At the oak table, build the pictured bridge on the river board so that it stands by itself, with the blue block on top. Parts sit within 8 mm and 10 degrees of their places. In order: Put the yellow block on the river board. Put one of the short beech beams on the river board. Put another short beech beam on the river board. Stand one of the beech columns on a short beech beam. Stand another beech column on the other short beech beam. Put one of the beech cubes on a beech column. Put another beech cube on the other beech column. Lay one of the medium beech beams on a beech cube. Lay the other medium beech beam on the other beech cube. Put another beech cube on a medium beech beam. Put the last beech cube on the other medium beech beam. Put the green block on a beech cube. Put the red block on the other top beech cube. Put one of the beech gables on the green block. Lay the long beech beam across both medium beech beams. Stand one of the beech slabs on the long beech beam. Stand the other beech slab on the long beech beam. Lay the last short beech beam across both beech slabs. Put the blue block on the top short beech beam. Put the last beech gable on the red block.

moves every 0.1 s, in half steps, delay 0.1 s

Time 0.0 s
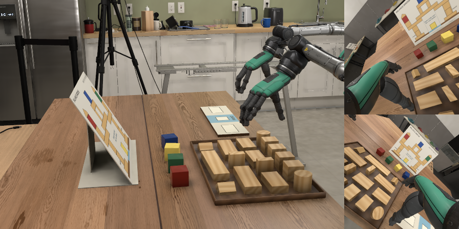C516 R571588638500600500403500477096t515488623i521606624m504606625r487607622l472604602e676542667 L560589547500600499597500523096t515512623i521394624m504394625r487393622l472396602e609553472

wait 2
Li501500500r500511501l500502501
Li502500500m501500500r500542494l502524507
Li502500500m502500500r502563467l506554496
Lr503550448l507561468
Ll505538455
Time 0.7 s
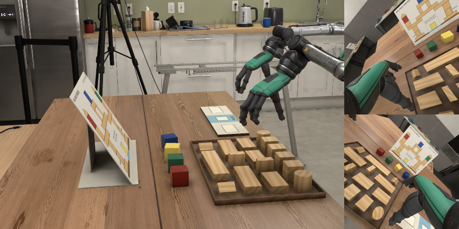C516 R571588638500600500403500477096t515488623i521606624m504606625r487607622l472604602e676542667 L560589547500600499597500523096t515512623i523394624m506394625r489457590l477451597e609553472

Ll501511465
Ll500500486
Lr500499495l501500495
Ll501499497
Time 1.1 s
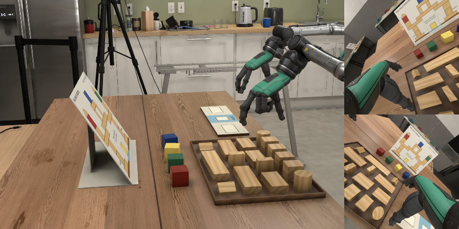C516 R571588638500600500403500477096t515488623i521606624m504606625r487607622l472604602e676542667 L560589547500600499597500523096t515512623i523394624m506394625r490460570l478462563e609553472

Ri501500500r500489501l500498501
Ri502500500m501500500r500458494l502476507
Ri502500500m502500500r502437467l506446496
Rm502500500r503450448l507439468
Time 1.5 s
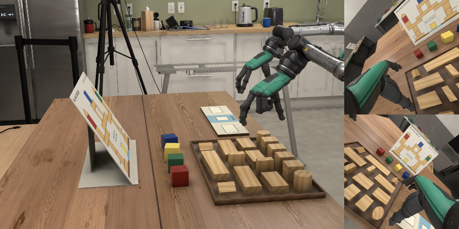C516 R571588638500600500403500477096t515488623i523605624m505606625r487576620l473588608e676542667 L560589547500600499597500523096t515512623i523394624m506394625r490459566l479461560e609553472

Rl505462455
Rl501489465
Rl500500486
Rr500501495l501500495
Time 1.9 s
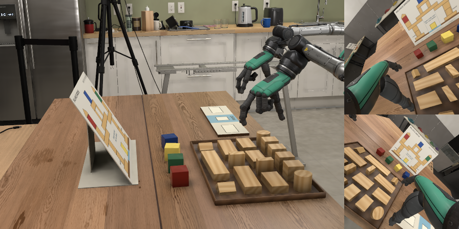C516 R571588638500600500403500477096t515488623i523606624m506606625r490539571l478538564e676542667 L560589547500600499597500523096t515512623i523394624m506394625r490459566l479461560e609553472

Rl501501497
R500502500r500500498l501500499e499492502 L500502500e503496499
Rr500500499l500501499e498484503 Le504490500
Re498476508 Le507484500
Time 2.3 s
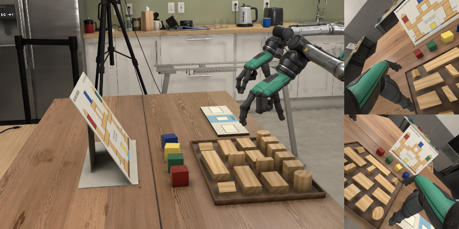C516 R571588638500600500403500477096t515488623i523606624m506606625r490540567l479538561e676540667 L560590547500600499597500523096t515512623i523394624m506394625r490459566l479461560e609552472

Re497470510 Le510482499
Re497464510 L500502500e512478500
Re494460510 Le513476501
Re493458512 Le513472501
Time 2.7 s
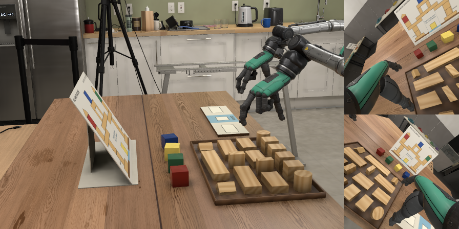C516 R571588638500600500403500477096t515488623i523606624m506606625r490540566l479539560e675533670 L560590548500600499597500523096t515512623i523394624m506394625r490459566l479461560e612547472

Re493458512 Le515470502
Re491460511 Le512472503
Re491462511 Le512474503
R501498498e491464511 Le512474503
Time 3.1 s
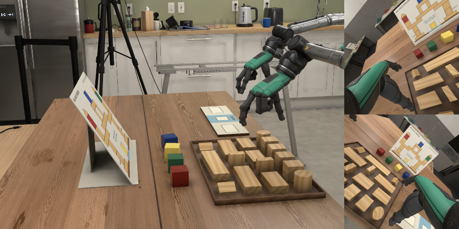C516 R571588638500600500403500477096t515488623i523606624m506606625r490540566l479539560e673525672 L560590548500600499597500523096t515512623i523394624m506394625r490459566l479461560e614541473

Re491464511 L501500498e511472504
Re489468510 Le511474504
Re490474508 L500498500e509478505
R500498500e494480506 L500498500e507484504
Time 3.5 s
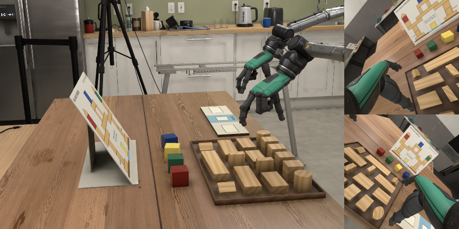C516 R571588638500600500403500477096t515488623i523606624m506606625r490540566l479539560e671518674 L560590547500600499597500523096t515512623i523394624m506394625r490459566l479461560e617535474

Re498486503 Le505488503
L500498500
hold
hold
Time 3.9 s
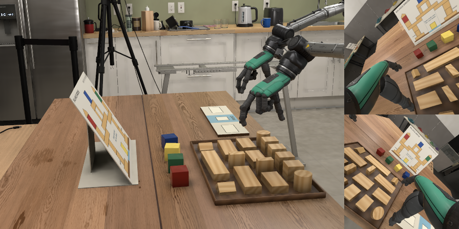C516 R571588638500600501403500477096t515488623i523606624m506606625r490540566l479539560e670516675 L560590548500600499597500523096t515512623i523394624m506394625r490459566l479461560e617534474

hold
hold
B500500499
B505495490
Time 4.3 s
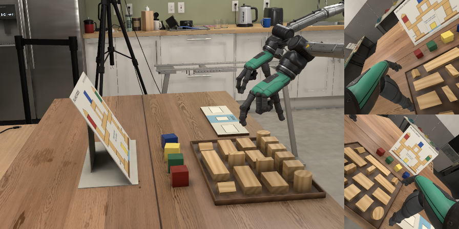C516 R571588638500600501403500477096t515488623i523606624m506606625r490540566l479539560e670516675 L560590548500600499597500523096t515512623i523394624m506394625r490459566l479461560e617534474

B514488475
B522481461
R491506507498500499500 B524479457
B520481463
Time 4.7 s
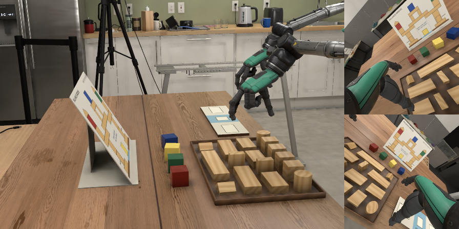C516 R570589657500600500401500488096t515488623i523606624m506606625r490540566l479539560e673516681 L549590568500600499599500512096t515512623i523394624m506394625r490459566l479461560e600534486

B512490479
hold
hold
R504494493
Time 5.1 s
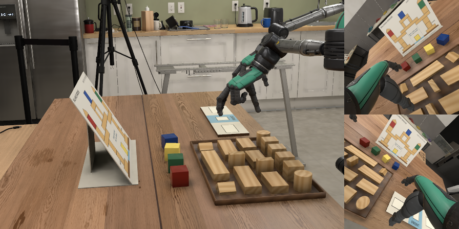C516 R572587659499600501400499490096t515488623i523606624m506606625r490540566l479539560e675516683 L549589571500600499600500509096t515512623i523394624m506394625r490459566l479461560e594534491

hold
hold
hold
hold
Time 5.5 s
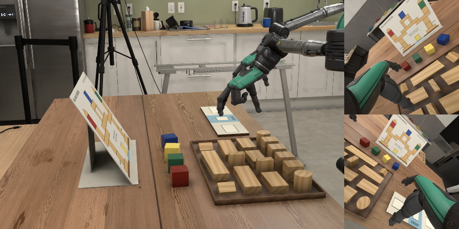C516 R571588660500600500400500490096t515488623i523606624m506606625r490540566l479539560e674516683 L547590572500600499600500509096t515512623i523394624m506394625r490459566l479461560e594534491

hold
hold
hold
L499502497
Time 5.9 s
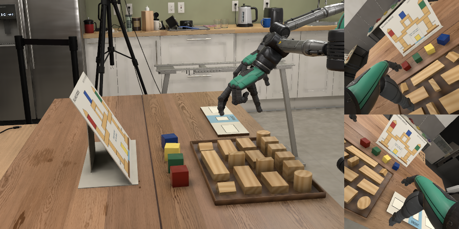C516 R571588660500600501400500490096t515488623i523606624m506606625r490540566l479539560e674516683 L548590572500600499600500509096t515512623i523394624m506394625r490459566l479461560e594534491

L499504486501500498500
L498506464504500498500e508520463
L497510442504502498500e517534440
L498518422504502498500e527542425
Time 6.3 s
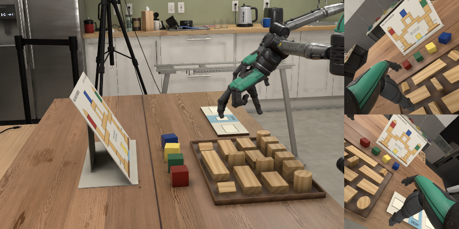C516 R571588660500600500400500490096t515488623i523606624m506606625r490540566l479539560e674516683 L547591563502600501600498509096t515512623i523394624m506394625r490459566l479461560e596538483

L500520407504500498500e538544413
L506522396e549546408
L511520392e558542411
L515520394499498502500e563536419
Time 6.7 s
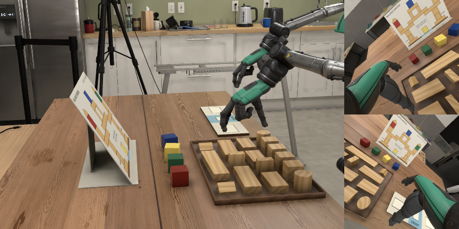C516 R571588660500600500400500490096t515488623i523606624m506606625r490540566l479539560e674516683 L548596543502600503600497509096t515512623i523394624m506394625r490459566l479461560e606547464

L517516403496498502500e563526430
L518514420495498501500e554518446
L515508444495500501500e541512464
L509504470497500501500
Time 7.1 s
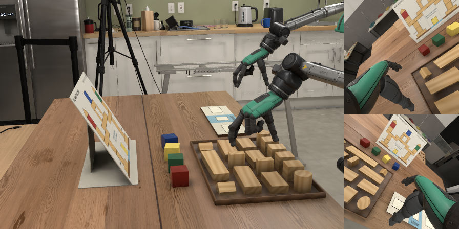C516 R571588660500600500400500490096t515488623i523606624m506606625r490540566l479539560e674516683 L552599526501600500600499510096t515512623i523394624m506394625r490459566l479461560e618552452

L503500488
hold
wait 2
R498500499
R495504497498500499500
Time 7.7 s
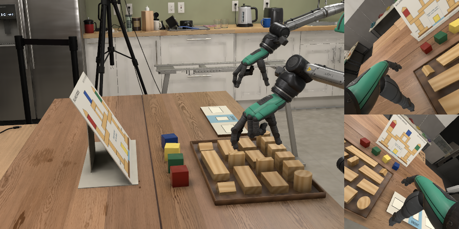C516 R571588660500600501400500490096t515488623i523606624m506606625r490540566l479539560e674516683 L552599524500600500600500510096t515512623i523394624m506394625r490459566l479461560e619552451

R485510493497502498500e483518509
R475516487494504499500e471532513
R463520480492506498500e457540516
R454524472493506496500e445544518
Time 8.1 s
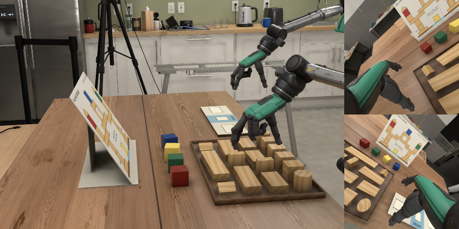C516 R566591657502600496400501493096t515488623i523606624m506606625r490540566l479539560e668522685 L552599524500600500600500510096t515512623i523394624m506394625r490459566l479461560e619552451

R444528464493506496500e432550515
R438530456493508496500e419552510
R431528447494508494500e407552503
R425524438498508496500
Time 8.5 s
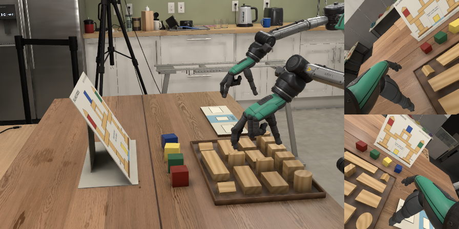C516 R553597648505599491400505498096t515488623i523606624m506606625r490540566l479539560e651533688 L552598524500600500600500510096t515512623i523394624m506394625r490459566l479461560e619552451

R425522431501508498500 L500502500
R425514427504508500500e398530476
R431508425506508501500
R434498428507508504500
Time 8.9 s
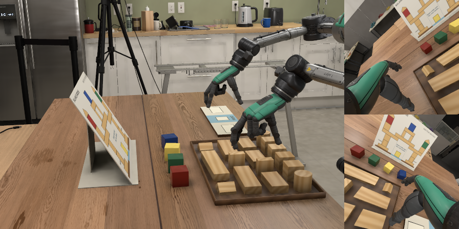C516 R536601632506600493400506504096t515488623i523606624m506606625r490540566l479539560e629540683 L552599524500600500600500510096t515512623i523394624m506394625r490459566l479461560e619552451

R442496433509508505500e418514458
R450492440508506507500e432500461
R459490447508504507500
R470490461506504506500
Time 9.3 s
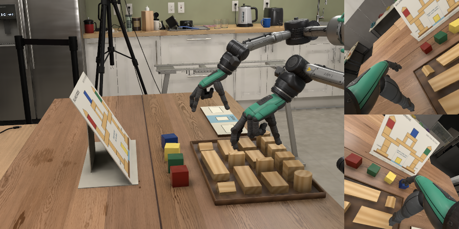C516 R525600620503600498400503509096t515488623i523606624m506606625r490540566l479539560e613541674 L552599524501600500600499510096t515512623i523394624m506394625r490459566l479461560e619552451

R480490474504504505500
R491494488502502504500
hold
hold
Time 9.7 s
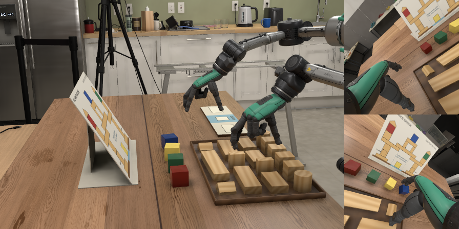C516 R522599616500600500401500511096t515488623i523606624m506606625r490540566l479539560e610542672 L552599524500600500600500510096t515512623i523394624m506394625r490459566l479461560e619552451

R489510498t500502501i500495501m500498500
R473520495t500507501i500489501m500492500
R453534493t500511501i500486501m500488500
R438544491502500501500t500513501i501488500m500488500e463510461
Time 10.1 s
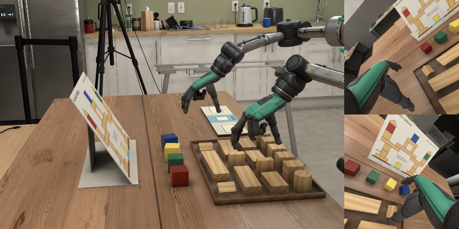C516 R516603615500600500401500511087t515495624i523594626m506599625r490540566l479539560e606544668 L552599524500600500600500510096t515512623i523394624m506394625r490459566l479461560e619552451

R429554490t500512500i501489500m500488500
R425556490502500504500t500512500i500496500m500488500
R428562492t500505500i500495500m500495500
R434560493t500505500m500495500
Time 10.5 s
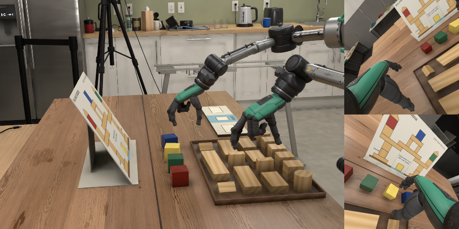C516 R501615614500600502401500510061t515509624i524585626m506585625r490540566l479539560e596548656 L552599524500600500600500510096t515512623i523394624m506394625r490459566l479461560e619552451

R452556494t500503500m500499500r500500499l500500499
R473546495t500501500m500498500r499500500
R488530497t500502500i500498500m500498500r500500499
R497518501t500508499i499495499m500495499r500500498l500500499
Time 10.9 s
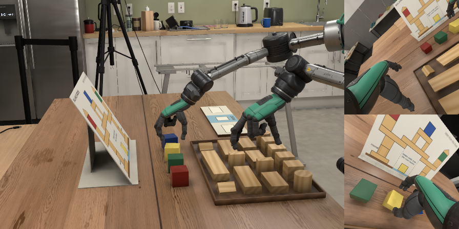C516 R493625613500600502401499510057t515511625i524582626m506583625r490540566l479539559e592554647 L552599524501600500600499510096t515512623i523394624m506394625r490459566l479461560e619552451

R500508500t500501500i499500500m500499500r500500501l500500501
R500504500i500502500r500500501l500500501
R500502500
Rt500498500m500501500
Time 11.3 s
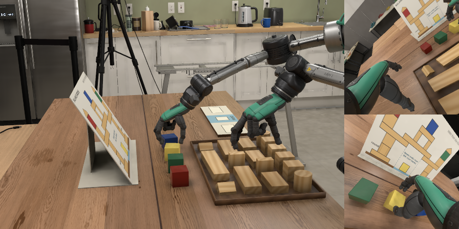C516 R493626613499600502401499510054t515513624i523582625m506581625r490540566l478539560e592554646 L552599524500600500600500510096t515512623i523394624m506394625r490459566l479461560e619552451

hold
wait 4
R501498503
hold
hold
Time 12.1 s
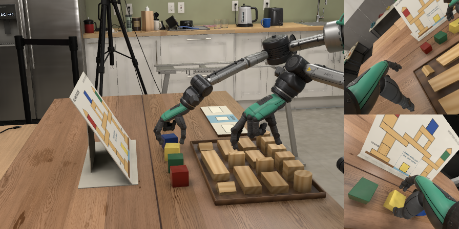C516 R493626613499600502401499510056t515511624i524582625m506582625r490540566l478539560e592554647 L552599524501600500600499510096t515512623i523394624m506394625r490459566l479461560e619552451

hold
R502508504503502499500 L502502492t500495501i500509501m500506500
R505518508 L505506484t500489501i500514501m500511500
R504526505501502498500 L508510475t500489501i501514500m500512500
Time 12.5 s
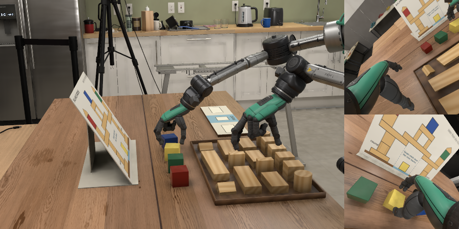C516 R494628614499600503401499511056t515511624i524582625m506582625r490540566l478539560e592555646 L552599523500600500600500510090t515507624i523404626m506400625r490459566l479461560e620552450

R502528501t500503500i500497500m500497500 L510512464t500487500i501511500m500512500
R501520498t500505500i500495500m500495500 L512516453t500488500i500505500m500512500
R500512500t500505500i500495500m500495500 L513518447t500489500i500506500m500510500
Rt500504500i500495500m500495500 L515520444t500494500i500505500m500505500
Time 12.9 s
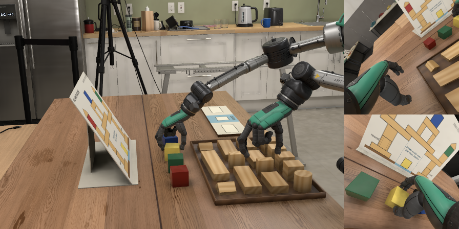C516 R494633614500600503401500512049t515515624i524578625m506578625r490540566l478539560e592557644 L555603512500600500600500510060t515490624i524415625m506416625r490459566l479461560e628552444

Rt500501500i500499500m500499500 L517522440t500498500i500502500m500501500
Rt500506499i500498500m500497499r500500499l501500499 L517522440t500493500i500504500m500503500r500500498l500500498
R503498499t501512498i499495499m500495498r500500497l501500497e497492501 L517522440t500499500i500501500m500501500r500501500l500500499
R503488499t501515498i499493499m500493498 L516522442t500494500i500504500m500504500r500500499l500500499
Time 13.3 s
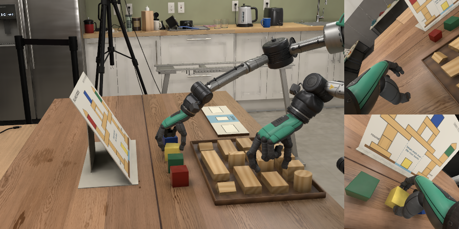C516 R494633614500600503401499512047t515516624i524578625m506578625r490540565l479539559e592557645 L558608500501600500600499510052t515486624i524419625m506418625r490460565l479461559e639550438

R506474501r500500497l501500497 L516522442t500503500i500499500m501500500r500500501l500500501
R524458507t501515498i500492499m500492499r500500497l501500497 L517520440
R545446511500498500500r500500497 L517520440499498502500
R565446516500496500500r500500497l500500498 L517520440m500499500
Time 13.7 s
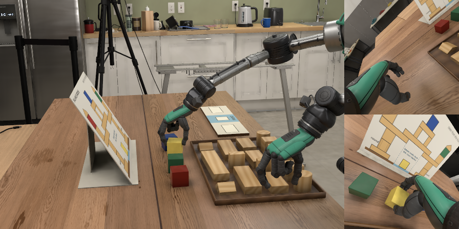C516 R499625615500600503401499511046t515516624i524577625m506577625r490540561l479539555e595552653 L561613487500600500599500510055t515488624i524418625m507418625r490460566l479461560e649547434

R579452517500492500500i499493499r500500497l500500498 L517522440
R585460518501490498500e554470572 L516522439
R586468519499488497500 L516522439
R586474519499486497500r500501498l500501499 L516522442
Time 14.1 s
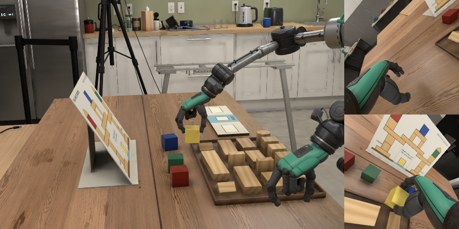C516 R519616619499600503400499503046t515516624i524577625m506577625r490540558l479539553e607547668 L565618473500600500599500510056t515489624i524418625m507418625r490460566l479461560e658544432

R588482520499486497500 L516522442
R588490520498488499500 L517522440
R591498520498488499500t500515498r499501499l500501499 L517520440
R591508520501488498500 L516518447
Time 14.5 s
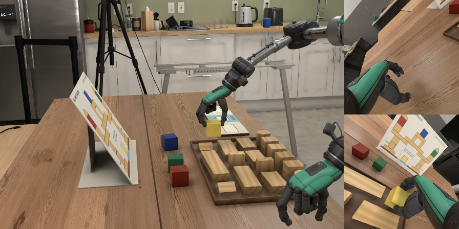C516 R538615623499600503400499494046t515516624i524577625m506577625r490541557l478541552e622544679 L568623460500600500599500510056t515489624i524418625m507418625r490460566l479461560e664541431

R585518518501492498500 L512516453
R563528512r500502499l500501499 L509514461
R538532507499498497500 L509512470
R519528504 L505508480
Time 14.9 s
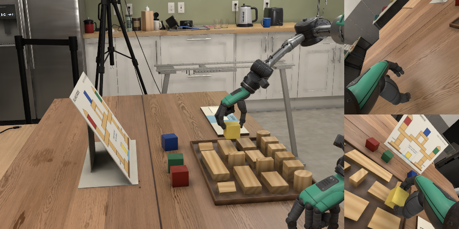C516 R550621626499600503400500491046t515516624i524577625m506577625r490543556l478542551e631543683 L570626453500600500599500510056t515489624i524418625m507418625r490460566l479461560e667539431

R506518501 L503504488
R500510500 L502502492
hold
L501500498
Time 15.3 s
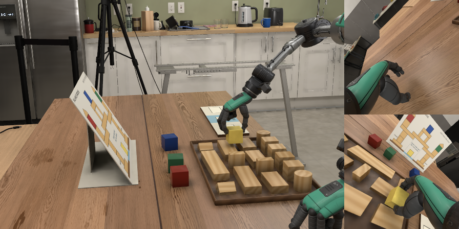C516 R550623626500600503400500491046t515516624i524577625m506577625r490543556l478542550e631543683 L570626451500600500599500511056t515489624i524418625m507418625r490460566l479461560e668539431

hold
R500500500
L500500500
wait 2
B500498500
B499493500
B498486500
